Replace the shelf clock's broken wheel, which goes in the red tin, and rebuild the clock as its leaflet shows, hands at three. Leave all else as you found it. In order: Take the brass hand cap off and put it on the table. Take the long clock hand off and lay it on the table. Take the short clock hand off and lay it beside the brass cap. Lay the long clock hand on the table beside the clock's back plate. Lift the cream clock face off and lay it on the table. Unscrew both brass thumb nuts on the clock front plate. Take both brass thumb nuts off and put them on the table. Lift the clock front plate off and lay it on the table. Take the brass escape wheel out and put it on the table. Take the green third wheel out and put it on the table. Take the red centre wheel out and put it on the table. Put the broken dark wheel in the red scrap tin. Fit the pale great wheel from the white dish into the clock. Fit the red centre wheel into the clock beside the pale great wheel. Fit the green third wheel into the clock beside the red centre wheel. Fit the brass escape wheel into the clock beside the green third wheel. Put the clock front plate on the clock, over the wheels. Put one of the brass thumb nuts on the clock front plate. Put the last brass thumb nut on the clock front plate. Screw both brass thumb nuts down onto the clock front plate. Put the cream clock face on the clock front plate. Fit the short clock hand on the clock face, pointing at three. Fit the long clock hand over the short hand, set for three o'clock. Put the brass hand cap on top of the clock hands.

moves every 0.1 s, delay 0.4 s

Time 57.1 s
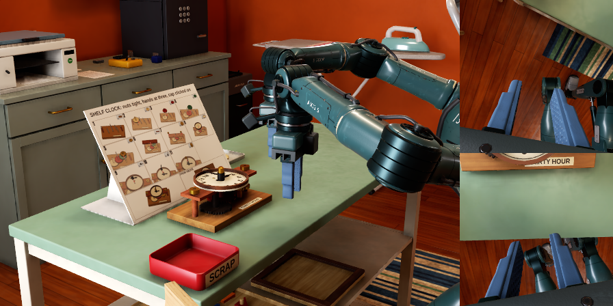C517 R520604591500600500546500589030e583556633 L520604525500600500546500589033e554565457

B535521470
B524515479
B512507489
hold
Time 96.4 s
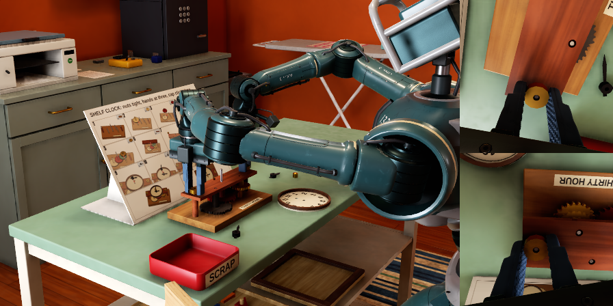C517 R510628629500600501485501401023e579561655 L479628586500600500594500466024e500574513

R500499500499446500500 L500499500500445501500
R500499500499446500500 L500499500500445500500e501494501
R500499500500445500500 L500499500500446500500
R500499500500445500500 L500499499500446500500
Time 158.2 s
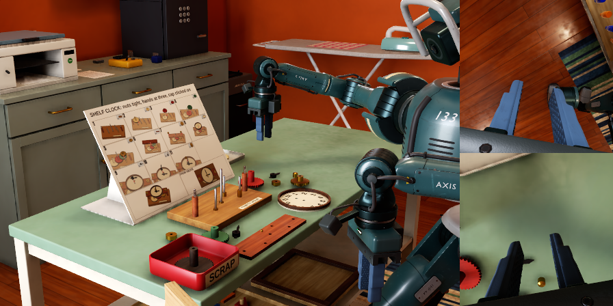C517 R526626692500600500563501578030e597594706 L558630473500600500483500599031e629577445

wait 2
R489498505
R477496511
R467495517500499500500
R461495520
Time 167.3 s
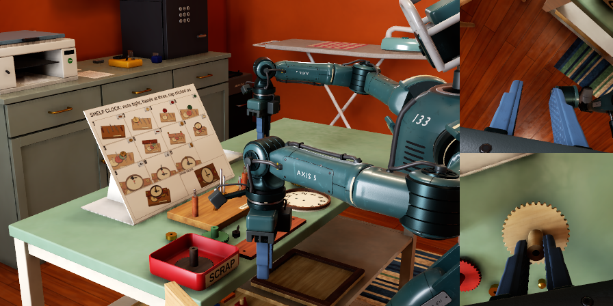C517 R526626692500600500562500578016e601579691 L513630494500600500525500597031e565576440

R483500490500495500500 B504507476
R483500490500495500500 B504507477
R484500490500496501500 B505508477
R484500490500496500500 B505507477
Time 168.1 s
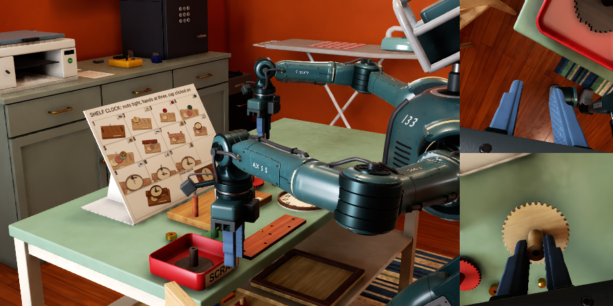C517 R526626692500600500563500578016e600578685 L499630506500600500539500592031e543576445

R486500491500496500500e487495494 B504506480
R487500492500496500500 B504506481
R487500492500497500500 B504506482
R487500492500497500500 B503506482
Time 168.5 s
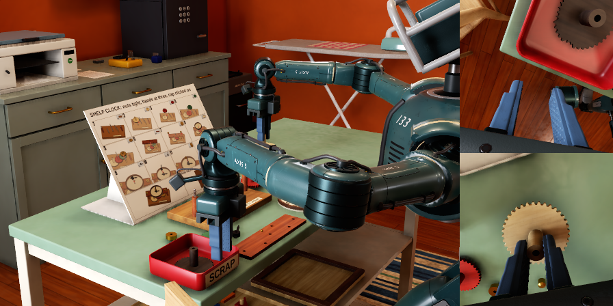C517 R526626692500600500562500578016e600577681 L494630511500600500544500590031e534576448

R488500493500496501500 B503506483
R489500494500496501500 B503505484
R489500494500497500500 B503505485
R490500494500498500500 B503504486
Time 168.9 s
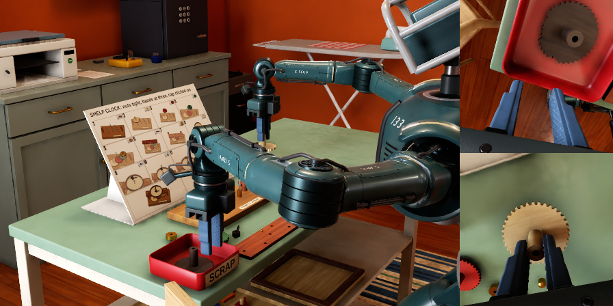C517 R526626692500600500563500578016e599576678 L489630517500600500550500587031e526577451

R491500494501498500500 B503504486
R492500496500498500500 B502504487
R493500496500497500500 B502504489
R493499495 B502503490
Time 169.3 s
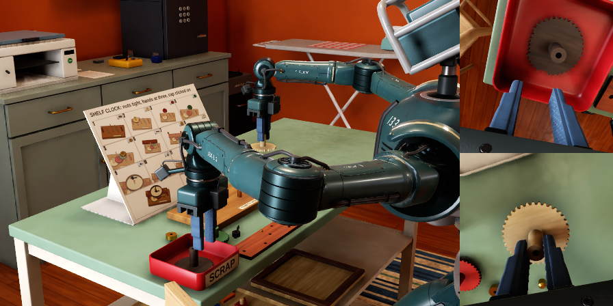C517 R526626692500600500562500578016e599576676 L486630521500600500554500584031e519577454

R493500496500498500500 B502503491
R494500497 B502503492
R495500497500499500500 B501502493
R496500498500499500500 B501502494
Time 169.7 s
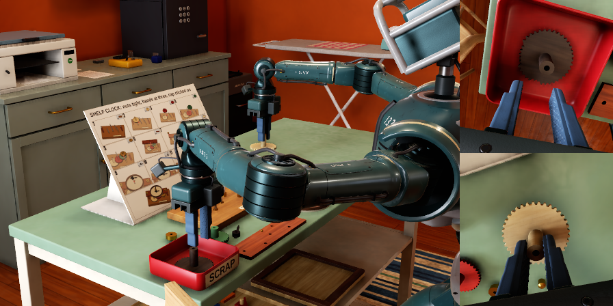C517 R526626692500600500562500578016e599576674 L484630525500600500557500582031e515577457

R497500498500499500500 B501501495
B501501496
R498500499
hold
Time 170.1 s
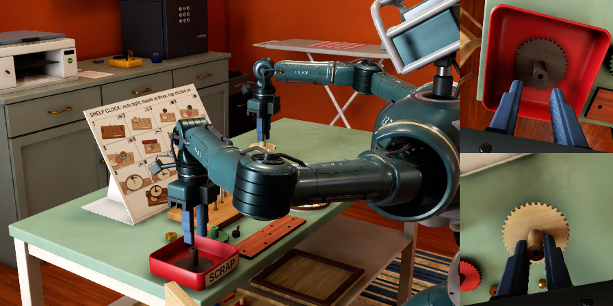C517 R526626692500600500563500578016e599576673 L482630527500600500559500581031e512577458

R500500499500499500500
R500500500
hold
hold
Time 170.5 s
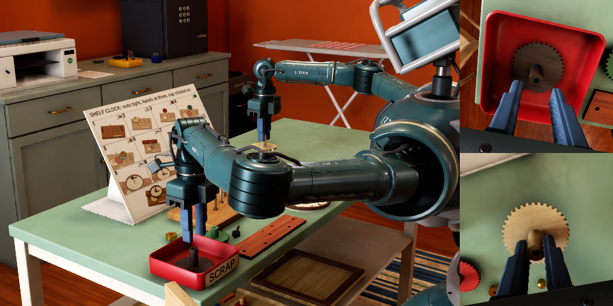C517 R526626692500600500563500578016e598576672 L482630528500600500560500580031e511577459

hold
R496495489 L500498500
R492490477 L500497500
R487487465500499500500
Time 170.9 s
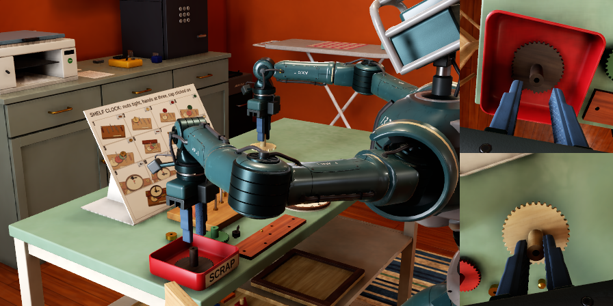C517 R526626692500600500562500578016e598576672 L482630528500600500560500580031e511577459

R484487457
R483488453
R483488453
R483488452
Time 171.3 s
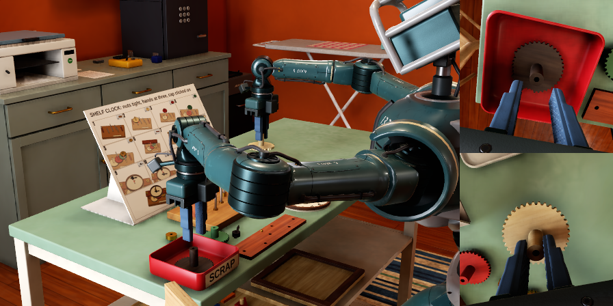C517 R523623683500600500562500578016e597574671 L482630528500600500560500580031e511577459

R483490452
R483491452499499500500e480490484
R482490452
R482490452
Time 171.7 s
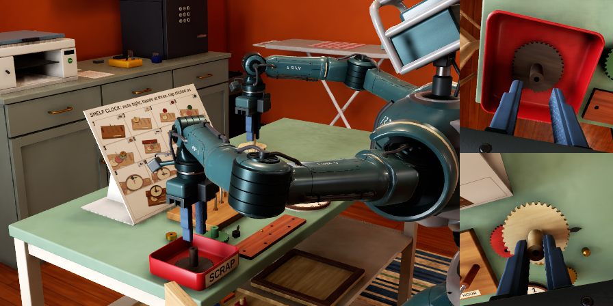C517 R514617659500600500562500579016e589571667 L482630528500600500560500580031e511576459

R483492452
R483492452
R482492452500499500500
R482493451
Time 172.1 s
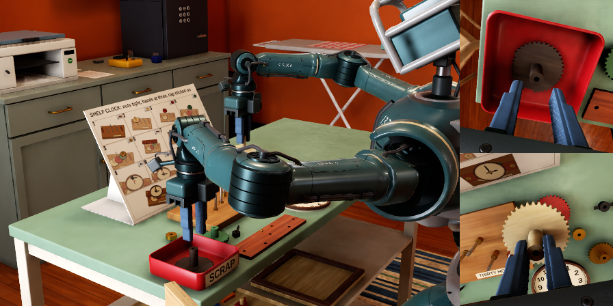C517 R506613638500600500561500579016e580567658 L482630528500600500560500580031e511576459

R482494451
R482496452
R483500454
R486510462
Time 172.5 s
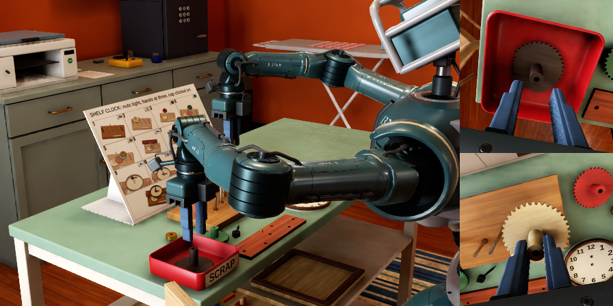C517 R500610619501600500560500580016e569565646 L482630528500600500560500580031e511576459

R490521472500499501500
R495526486
R499523496
R500513500
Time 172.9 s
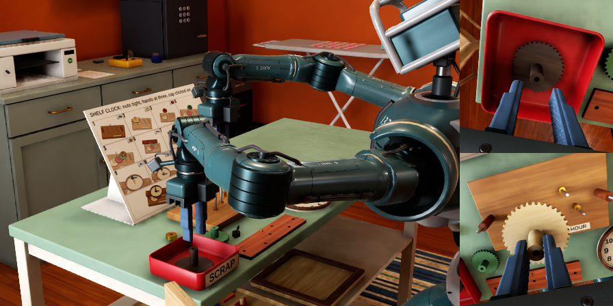C517 R492610600501600500560499580016e560566630 L482630528500600500560500580031e511576459

R500504500
hold
hold
hold
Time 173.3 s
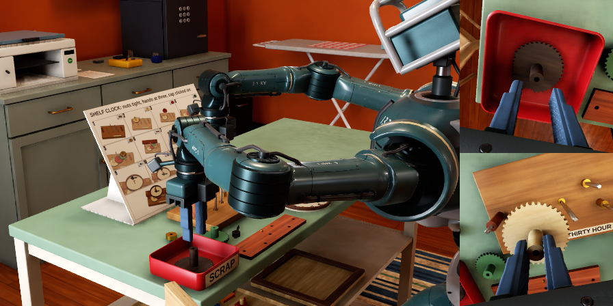C517 R491620596500600500560500580016e558570629 L482630528500600500560500580031e511576459

hold
R500503500
R501506500
R501507500
R500506500
R500505500
R500505500
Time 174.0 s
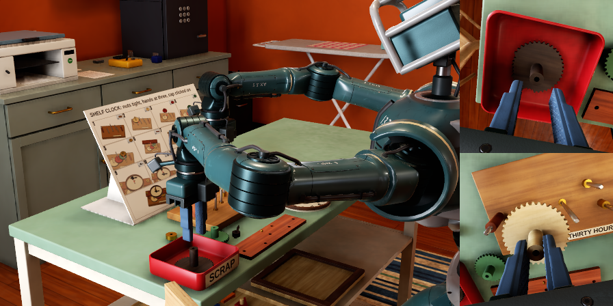C517 R491621596500600500560500580016e558571630 L482630528500600500560500580031e511576459

hold
hold
hold
R500509500
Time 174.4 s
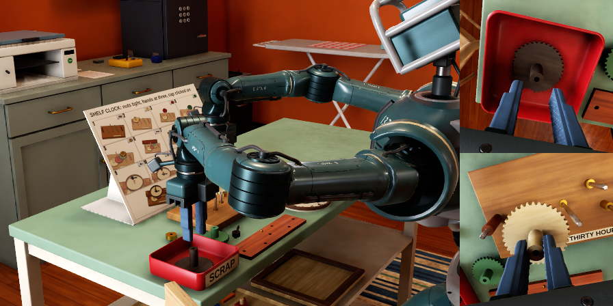C517 R491623596500600500560500580016e558572630 L482630528500600500560500580031e511576459

R500518500
R500523500e499507501
R500521500
R501517500
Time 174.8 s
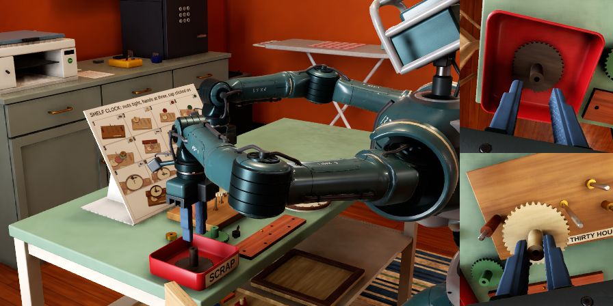C517 R491624596500600500560500580016e558573630 L482630528500600500560500580031e511576459

R501512500
R500506500
hold
hold
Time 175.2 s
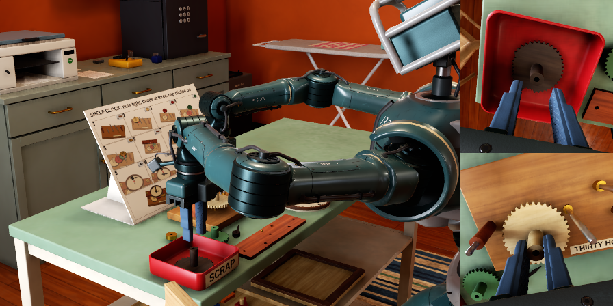C517 R491633596500600500560500580016e557576631 L482630528500600500560500580031e511577459

R500501500500500500514
hold
hold
hold
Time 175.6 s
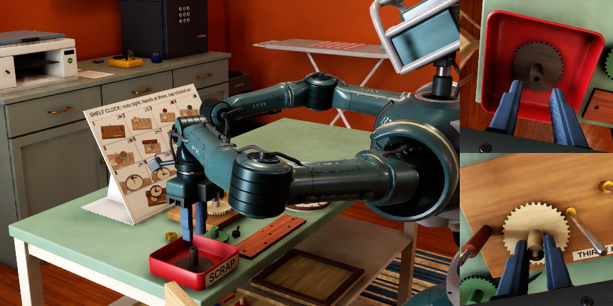C517 R491636596500600500560500580016e557577631 L482630528500600500560500580031e511577459

R500498500 L501499502
R500488501 L504498513
R500477501 L508497526
R500471500 L511497538
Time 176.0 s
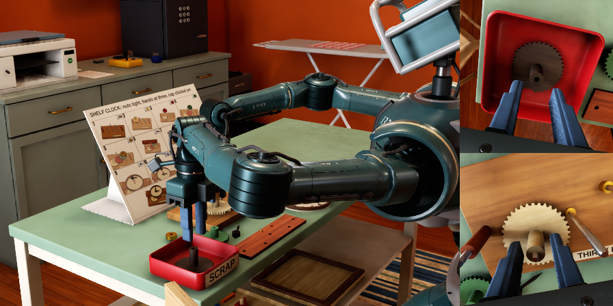C517 R491636596500600500560500580030e557577631 L482630528500600500560500580031e511577459

R500468501 L513498545
R502464507 L514501547e486492539
R506463515 L514505545e489492537
R512472529 L511510534e492498530
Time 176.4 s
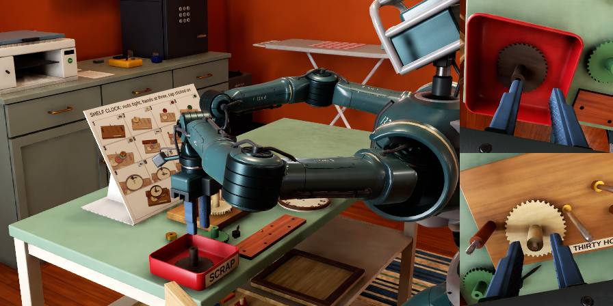C517 R491627596500600500560500580030e558573631 L485628538500600500560500580031e507575467

R518485540 L507514521e495504518
R520497545 L503510510
R520505546
R520511546500500499500
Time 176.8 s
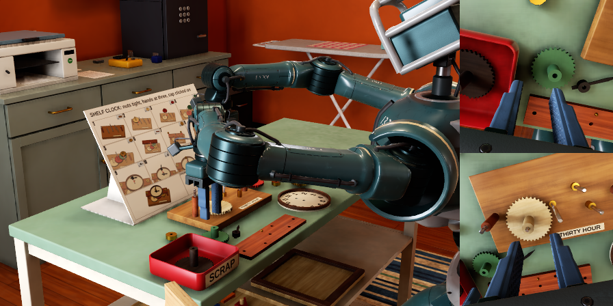C517 R494613603500600500560500580030e562566635 L491631557500600499560500580031e501573483

R520515545
R520518544
R519520543
R518522540
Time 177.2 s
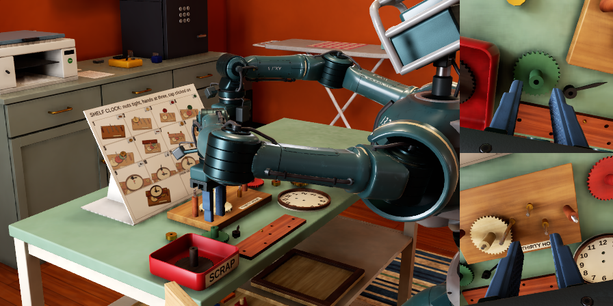C517 R503614623500600500560500580030e572567651 L491633560500600500559500580031e501574485

R516524535
R511523526e515508512
R507519516
R503510507
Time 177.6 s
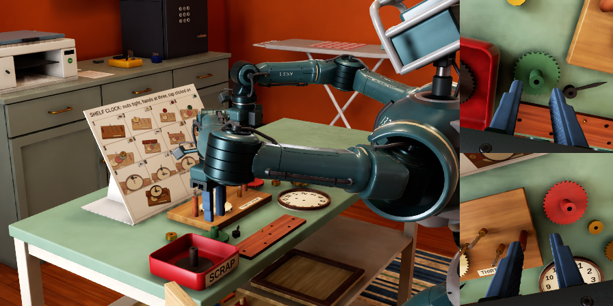C517 R512623642500600500560500580030e583572663 L491633559500600500560500580031e501574485

R501504502
hold
hold
hold
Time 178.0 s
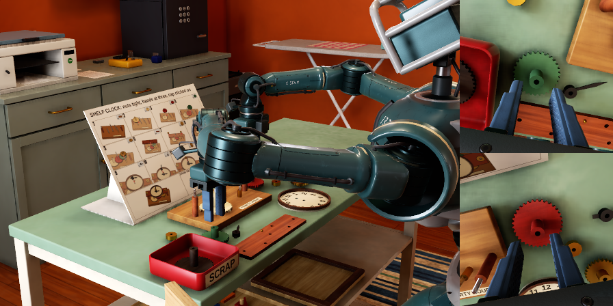C517 R515631650500600500560500580030e588575667 L491633559500600500560500580031e501574485

hold
L499500500
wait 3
R500508500
R500516499
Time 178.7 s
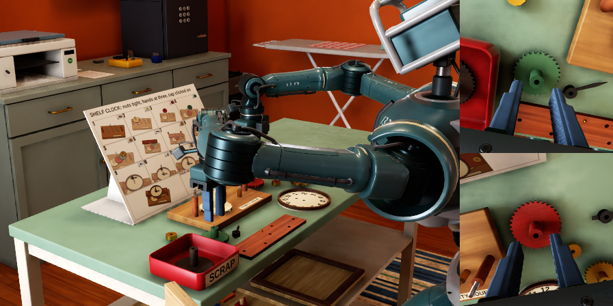C517 R515631650500600500560500580030e588575667 L491633559500600500560500580031e501574485

R501520499
R500518500
R500515501
R500510500
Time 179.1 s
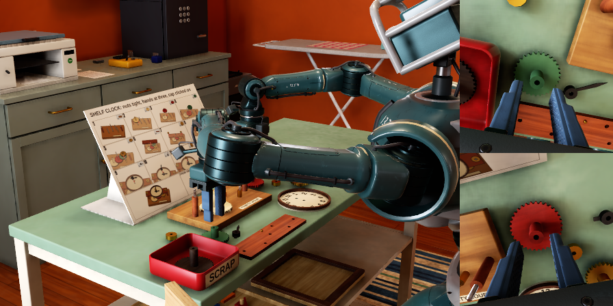C517 R515635650500600500560500580030e588577667 L491633559500600500560500580031e501574485

R500505499
R500502500
hold
hold
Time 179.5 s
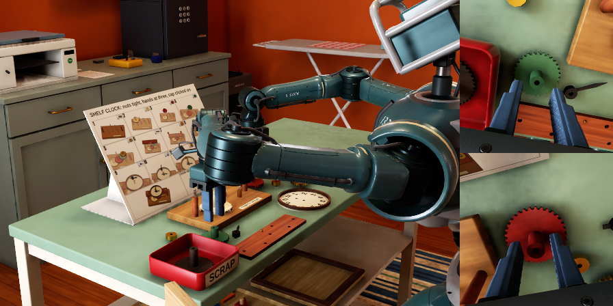C517 R515641650500600500560500580030e588580667 L491633559500600500560500580031e501574485

R500500500500500500469
hold
hold
hold
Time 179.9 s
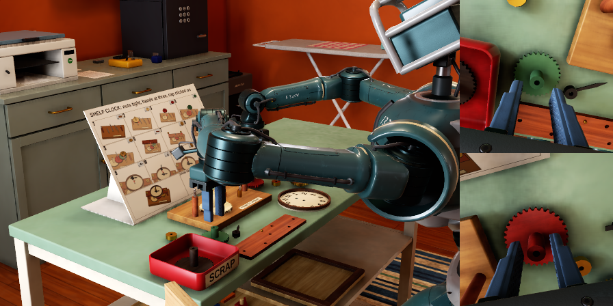C517 R515641650500600500560500580030e588580667 L491633559500600500560500580031e501574485

hold
hold
R500497500
R500486500
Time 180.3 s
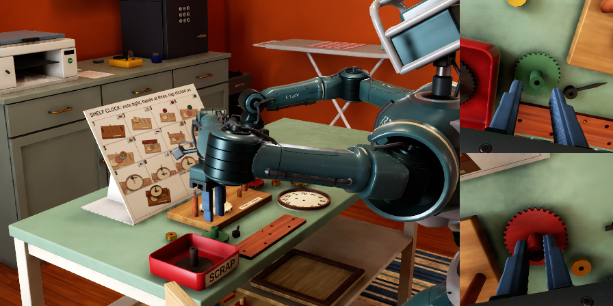C517 R515641650500600500560500580016e588580667 L491633559500600500560500580031e501574485

R499472499
R497460495 L500499500
R495452491
R491452483
R487455475e484476482
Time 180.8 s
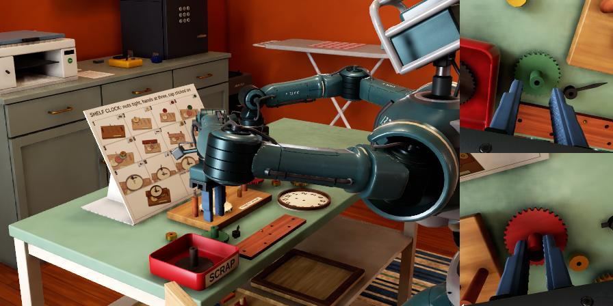C517 R515633649500600500560500580016e588578667 L491633559500600500560500580031e501574485

R483463466
R480470460
R478480456
R477488453
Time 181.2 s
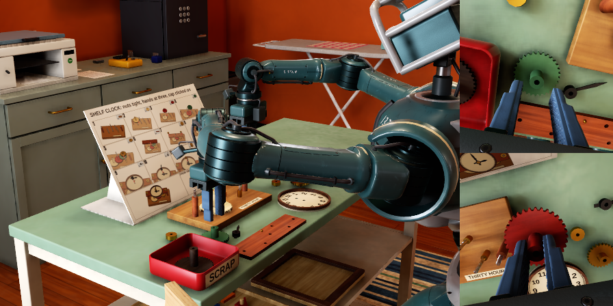C517 R510612640500600500560500580016e583568662 L491633560500600500560500580031e501573485

R477498452
R478506455
R484514467
R490518480
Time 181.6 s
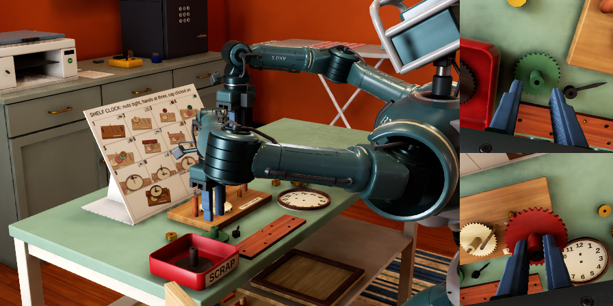C517 R502605623501600500560500580016e571563648 L491633560500600500560500580031e501573485

R496512492 L500500501
R499504498
hold
hold
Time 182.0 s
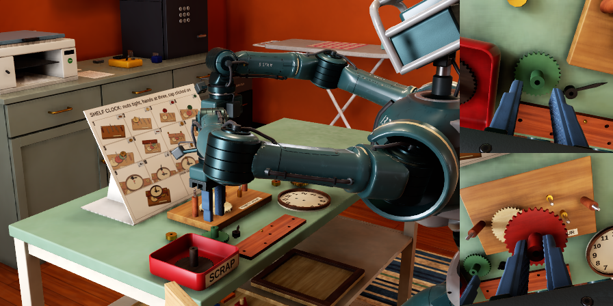C517 R495610608501600500560500580016e563565637 L491633559500600500560500580031e501573485

R500503500
R501506500
R501507500
R500506500
R500505500
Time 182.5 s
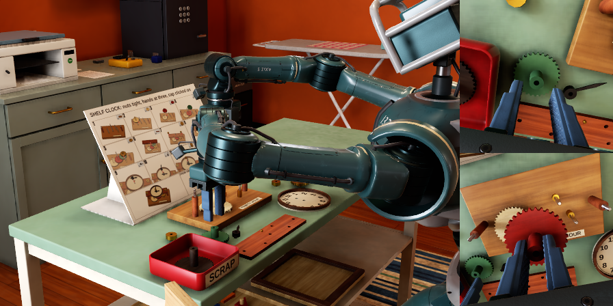C517 R494611607500600500560500580016e563566637 L491633560500600500560500580031e501573485

R500505500
hold
R500501500
hold
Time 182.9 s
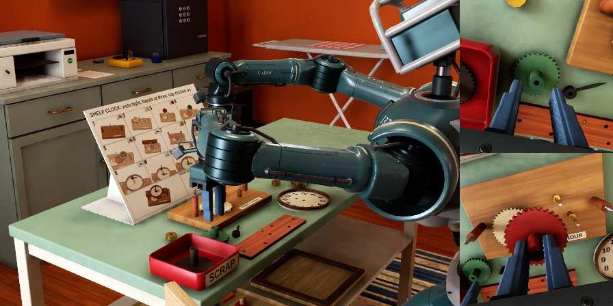C517 R495614608500600500560500580016e563567638 L491633560500600500560500580031e501574485

hold
R500511500 L501508500
R500522500 L501516500
R500527500 L501519500
R500528500 L500518500
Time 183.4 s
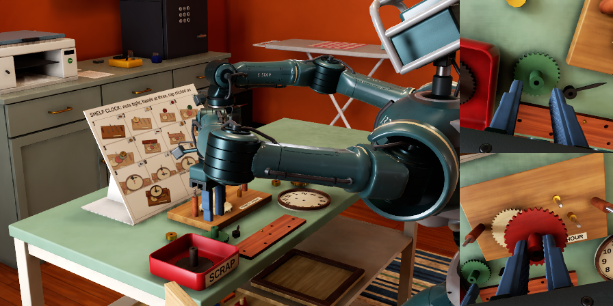C517 R495615608500600500560500580016e563568638 L491633560500600500560500580031e501574485

R501528500e500510503 L500515500
R501526500 L500510500
R500520500 L500505500
R500514500
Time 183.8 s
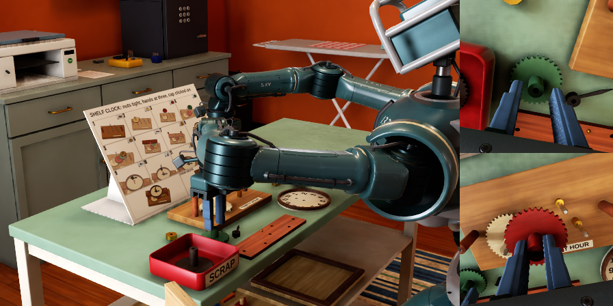C517 R495626608500600500560500580016e562573639 L491640560500600500560500580031e500577486

R500508500
hold
hold
R500501500500500500514 L500500500500500500469
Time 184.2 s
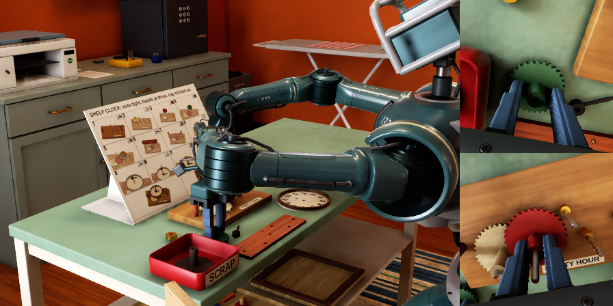C517 R495636608500600500560500580016e562577640 L491643560500600500560500580031e500578486

hold
hold
hold
hold
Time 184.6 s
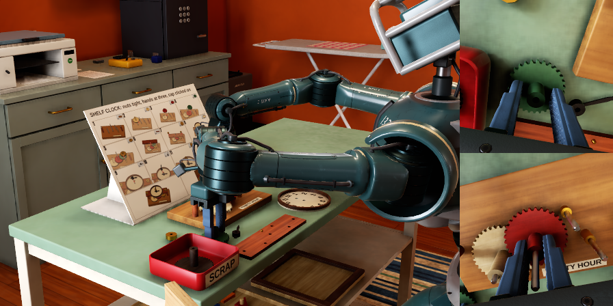C517 R495636608500600500560500580022e562577640 L491643560500600500560500580027e500578486

hold
R500493500
R500482500
R500473500
R500469500
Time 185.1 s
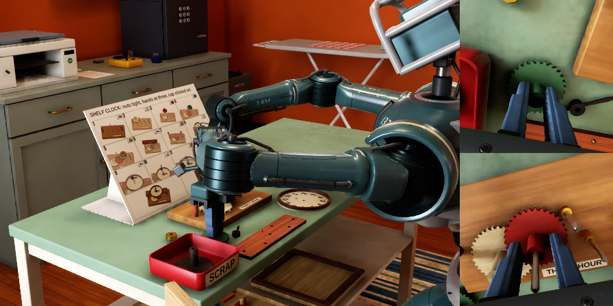C517 R495636608500600500560500580030e562577640 L491643560500600500560500580017e500578486

R500466501 L500493500
R502466502 L500482500
R512472509 L500472503
R527485522 L500466507
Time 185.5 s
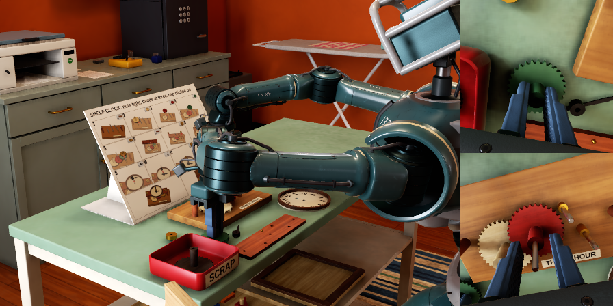C517 R495627608500600500560500580030e562572639 L491643560500600500560500580017e500578486

R538497531 L501464517e501481515
R542503533 L503465529
R542507533 L504469538
R542510533e541503535 L503474544
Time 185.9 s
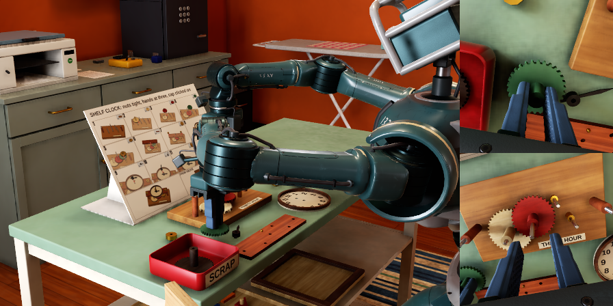C517 R499614610500600500560500580030e568566645 L491634560500600500559500580017e500574486

R541512532e542504531 L503478546
R541513532e542507527 L504480547
R540515532 L504483548
R540517531 L504485549
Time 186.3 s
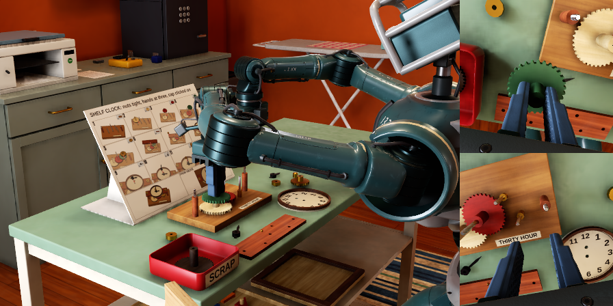C517 R519616627499600500560500580030e585567662 L493618577501600500560500580017e501567502

R538520529 L504489550
R535523527 L504494551501500501500e525499553
R528524522 L503505544
R518523514 L502519532
